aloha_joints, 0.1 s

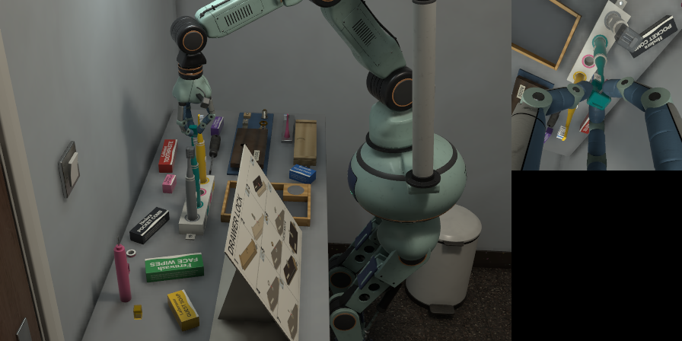R joints -24 25 80 -4 69 25, 498 213 271, 0 -2 -100, 100 1 0, 13, tips 0 -13 145, 14 8 146, -13 8 146. Torso joints 288. Base. Camera 226 1716 1099, 6 -84 -53, -100 -8 0
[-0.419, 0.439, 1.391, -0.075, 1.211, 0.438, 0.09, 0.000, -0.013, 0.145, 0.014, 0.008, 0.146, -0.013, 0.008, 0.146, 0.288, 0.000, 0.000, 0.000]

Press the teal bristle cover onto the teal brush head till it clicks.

[-0.419, 0.442, 1.401, -0.075, 1.198, 0.439, 0.00, 0.000, 0.004, 0.136, -0.012, -0.005, 0.129, 0.013, -0.004, 0.129, 0.288, 0.000, 0.000, 0.000]
